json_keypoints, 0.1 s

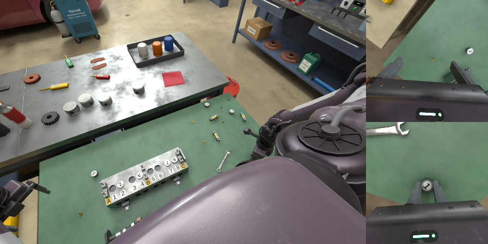R 188 -531 27, 0 0 -100, 34 -94 0, 26. L 479 305 182, 0 0 -100, 50 -87 0, 110. Base. Head -36 54. Camera 113 -45 791, 47 -34 -81, -59 -81 0
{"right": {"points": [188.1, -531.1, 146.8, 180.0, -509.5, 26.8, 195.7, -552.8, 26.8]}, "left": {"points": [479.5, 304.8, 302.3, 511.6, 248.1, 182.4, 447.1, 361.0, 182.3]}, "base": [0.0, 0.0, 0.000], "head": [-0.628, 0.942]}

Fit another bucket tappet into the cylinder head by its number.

{"right": {"points": [188.7, -530.5, 153.8, 185.0, -520.8, 33.8, 192.1, -540.4, 33.8]}, "left": {"points": [479.7, 304.8, 302.3, 511.8, 248.1, 182.4, 447.2, 360.9, 182.2]}}
